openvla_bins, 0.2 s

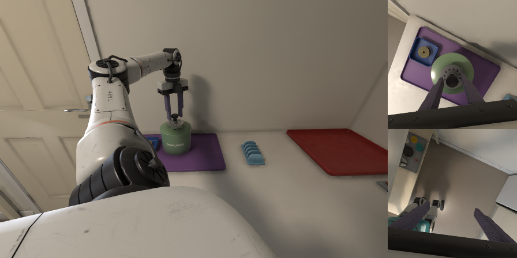R 385 261 -223, 0 86 50, 29 48 -83, 128. L -90 -64 753, 0 86 51, 80 -30 52, 50. Base. Head 73 30. Camera 514, 0 -86 -50

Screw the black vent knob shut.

128 128 128 128 128 128 255 128 112 118 128 128 128 100 128 128 128 128 128
